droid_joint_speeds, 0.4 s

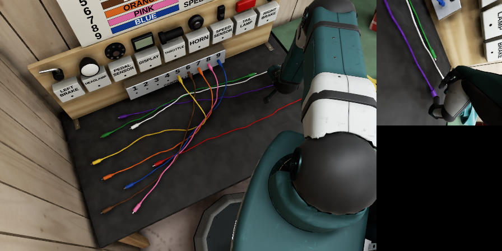R joints 81 91 81 -36 -40, 142 -559 18, -35 -29 -89, 65 -76 0, 12, tips 17 28 106, 18 66 108, 7 43 74. Torso joints 935. Base. Camera 188 181 990, 21 -39 -90, -92 -39 -4

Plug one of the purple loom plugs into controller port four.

[0.00, 0.16, -0.21, 0.04, -0.05, 0.87, 0.000, 0.000, 0.000, 0.000, 0.000, 0.000, 0.000, 0.000, 0.000, 0.000, 0.000, 0.000, 0.000]
